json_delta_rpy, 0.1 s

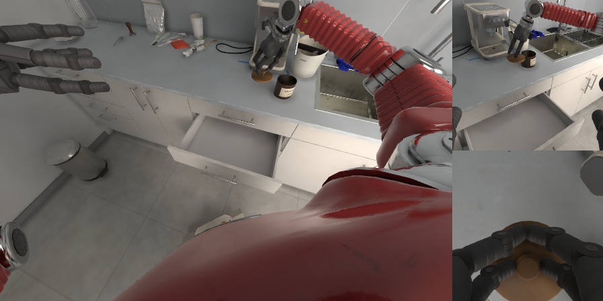R 616 -450 1019, 38 4 -93, 10 -99 0, 0, tips 18 -7 146, 18 6 146, -18 18 147, -18 -18 147. L 447 71 1245, 18 -95 -27, -98 -19 2, 126, tips 18 74 147, 18 -74 147, -18 -74 147, -18 74 147. Camera 89 -30 1381, 48 -23 -84, -43 -90 0

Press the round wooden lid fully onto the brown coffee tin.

{}
